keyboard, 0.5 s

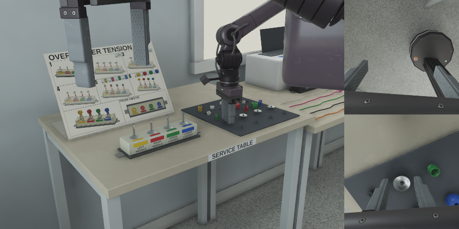R 183 430 1129, 0 100 0, -28 0 96, 40. L -72 87 422, 0 100 0, 44 0 90, 110. Base. Camera 1308, -1 34 94, 100 3 0

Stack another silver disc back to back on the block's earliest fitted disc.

R> x40
